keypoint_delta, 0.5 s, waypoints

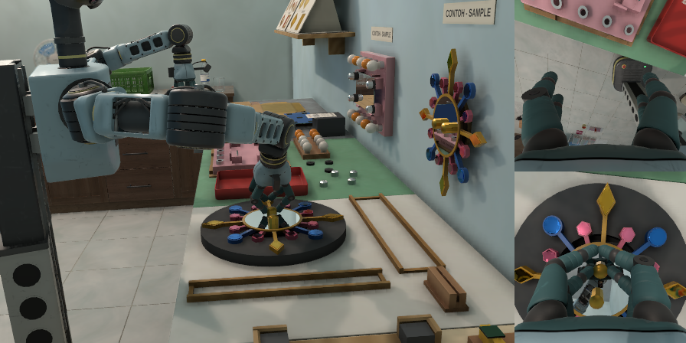R 13 427 1144, -7 90 42, 99 0 16, 0, tips 19 -9 128, 19 5 126, -19 17 131, -19 -17 130. L -244 261 1649, 0 100 0, 34 0 -94, 112, tips 19 66 131, 19 -66 131, -19 -66 131, -19 66 131. Base. Camera 488, -1 29 96, 100 4 0

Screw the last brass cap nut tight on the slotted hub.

R482499502539500509566500477t500493504i500511505m500499501r500501501 L500500501500501499500500499 B500500500
